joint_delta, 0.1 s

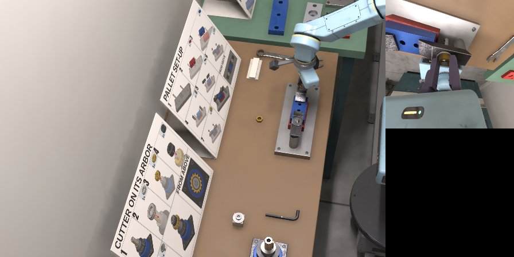R joints -13 11 -4 112 -18 67 144, 464 68 110, 0 0 -100, 45 -89 0, 20. Torso joints 444. Base. Camera 419 1350 1617, 19 -56 -81, -97 -22 -7

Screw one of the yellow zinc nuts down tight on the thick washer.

R500500501500500500497513 B500500500
